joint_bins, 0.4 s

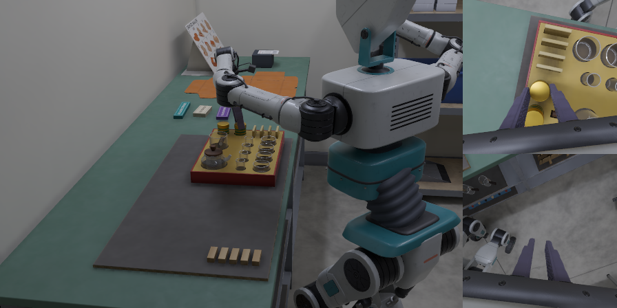R joints 99 70 -74 104 -80 113 22, 403 -377 184, 0 0 -100, 25 -97 0, 24. L joints 93 15 -86 49 -81 94 102, 592 106 89, -7 -16 -98, -92 40 0, 43. Torso joints 270. Base. Camera -923 1153 802, 76 -50 -41, -57 -82 -3

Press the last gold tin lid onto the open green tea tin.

128 128 128 128 128 128 128 47 127 128 128 128 128 127 128 66 128 128 128 128
